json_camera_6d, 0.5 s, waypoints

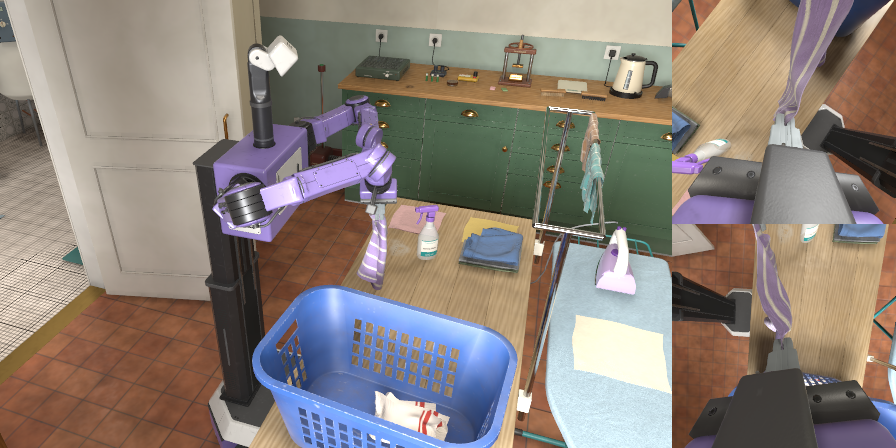R 120 -29 1547, 9 59 80, 99 -1 -10, 2. L 130 -72 1816, 11 99 4, -99 11 -5, 2. Base. Camera 2032, -1 -85 -53
{"right": {"position": [0.120, -0.029, 1.547], "rotation": [0.053, -0.809, 0.585, 0.995, -0.009, -0.101], "gripper": 0.002}, "left": {"position": [0.130, -0.072, 1.816], "rotation": [0.056, 0.035, -0.998, -0.993, 0.110, -0.052], "gripper": 0.002}, "base": [0.000, 0.000, 0.000]}

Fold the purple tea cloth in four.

{"right": {"position": [0.102, 0.042, 1.577], "rotation": [-0.015, -0.764, 0.644, 0.992, -0.090, -0.083], "gripper": 0.000}, "left": {"position": [0.107, -0.072, 1.831], "rotation": [-0.001, 0.197, -0.980, -0.992, 0.125, 0.026], "gripper": 0.000}, "base": [0.000, 0.000, 0.000]}
